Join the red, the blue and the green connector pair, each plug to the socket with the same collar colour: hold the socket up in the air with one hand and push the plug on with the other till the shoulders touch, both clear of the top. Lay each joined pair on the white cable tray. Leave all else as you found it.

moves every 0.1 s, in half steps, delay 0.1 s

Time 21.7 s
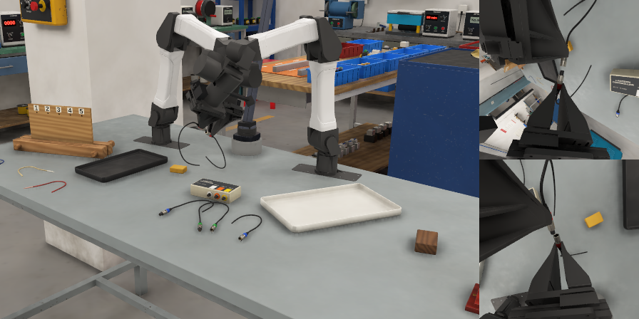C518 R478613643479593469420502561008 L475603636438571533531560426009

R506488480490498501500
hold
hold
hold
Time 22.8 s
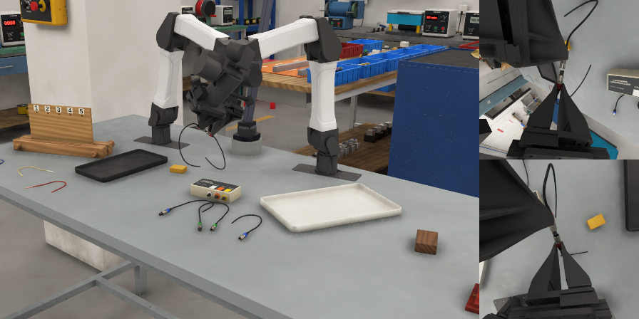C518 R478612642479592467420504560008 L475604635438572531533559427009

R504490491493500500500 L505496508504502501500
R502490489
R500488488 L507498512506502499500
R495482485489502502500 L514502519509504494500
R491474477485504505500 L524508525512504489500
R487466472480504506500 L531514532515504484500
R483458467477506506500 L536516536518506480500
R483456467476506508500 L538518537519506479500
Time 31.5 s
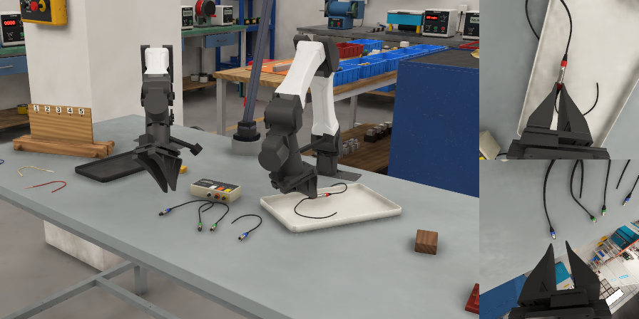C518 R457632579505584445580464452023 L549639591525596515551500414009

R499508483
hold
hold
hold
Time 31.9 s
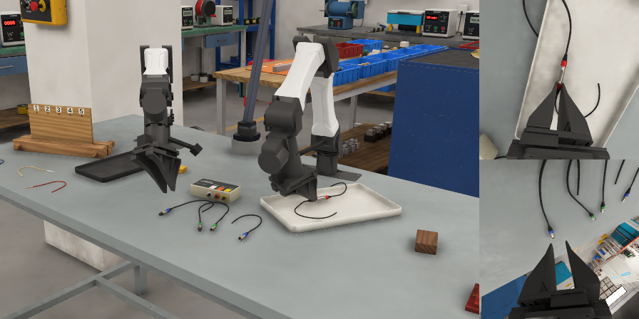C518 R457631578506583444578462451023 L549640590525596514551499414009

hold
L504510505503500495510
hold
hold
hold
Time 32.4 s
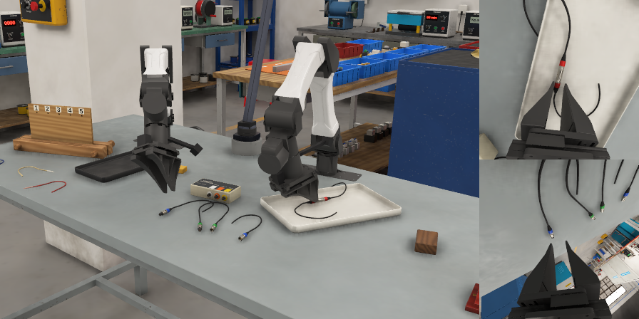C518 R457631578506583444578461451023 L549640590525596514551499414019

L502494508502498497500
L501466513504496498500
L484440502501488506500
L458416473493480514500
L428414439481470526505
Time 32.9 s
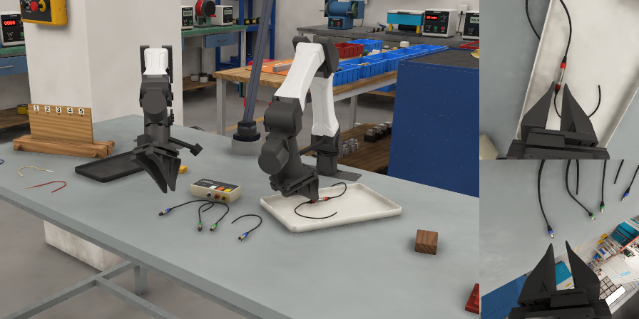C518 R457631578506583444578461451023 L550638592526595517552501415019

L411430420474464533500
L404460416475460534500
L402488417480460535500
L396510411481458536500
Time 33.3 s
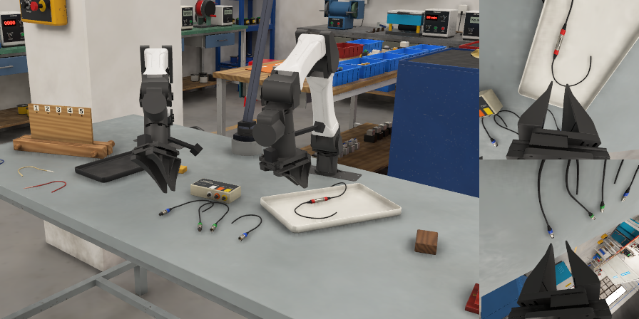C518 R457631578506583444578461451023 L539626579511599504562497422024

L388520405479458536500
L383520397475458539500
L380520388474458540500
L380520384473458542500
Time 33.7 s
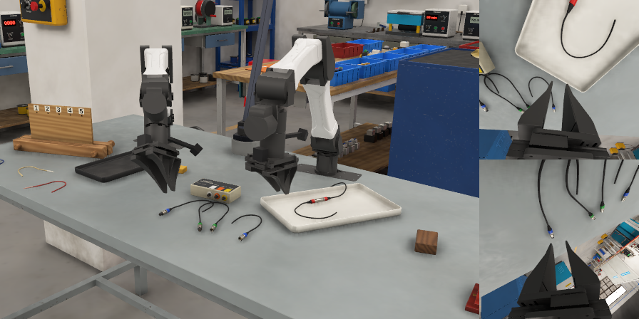C518 R457631578506583444578461451023 L525627567495600495575500434024

L380524384474460540500
L395526401477466535500
L416528424
L439526451491484518500
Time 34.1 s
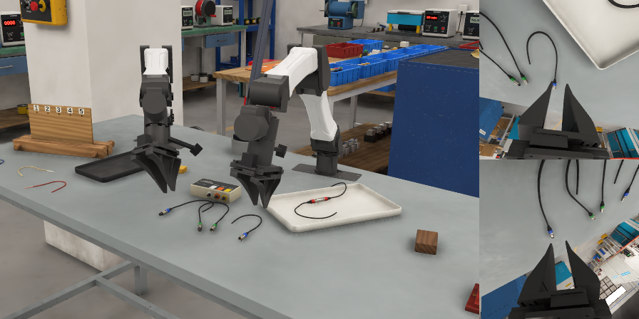C518 R457631578506583444578461451023 L511629551481596480585506448024

hold
hold
L480508490
hold
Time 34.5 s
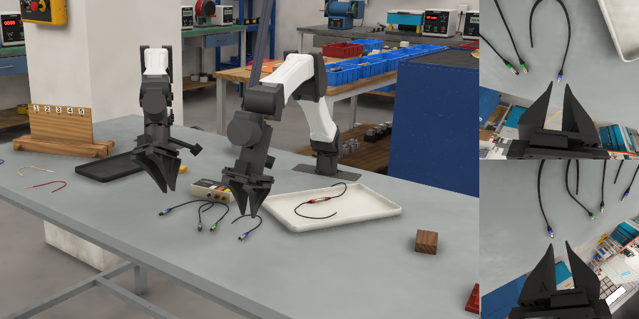C518 R457631578506583444578461451023 L505632546477594475588509453024

hold
hold
R495520492504506505500 L487516487496498499500
R489532495506508513500 L488522478491496496500
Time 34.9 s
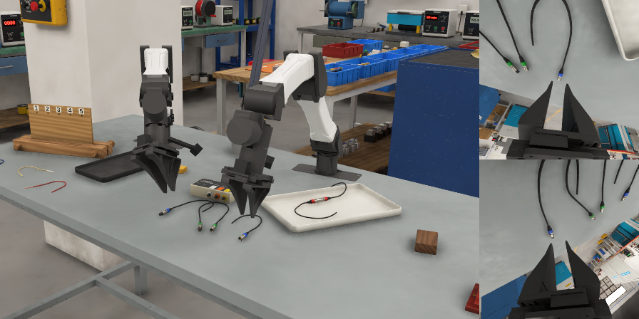C518 R457631578506583444578461451023 L505631545476594474588509453024

R486546493507510522500 L487538472487496491500
R483562494509512527500 L487554472486494488500
R489568488507510526500 L487568480490496486500
R498570482503506521500 L491578492494496487500
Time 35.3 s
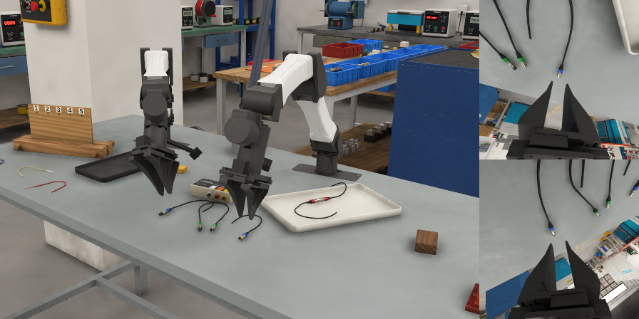C518 R456633576499583444579466448023 L504632542478592469588505454024

R501568491505504515500 L496574502
R500562500505502510500 L500564507503498492500
R498546499503502507500 L501546506
L499532502
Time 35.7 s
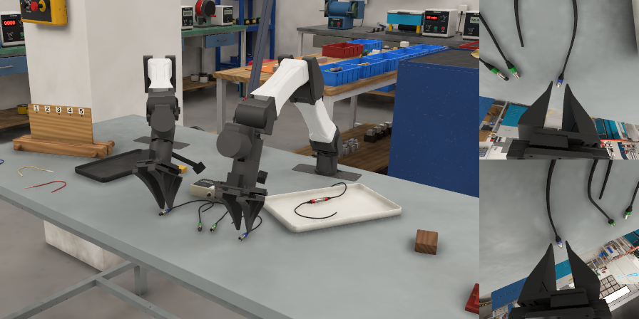C518 R456642576491584447580474446023 L503640542483593467589500454024

hold
R501532503
L499524504502498497500
L499524504
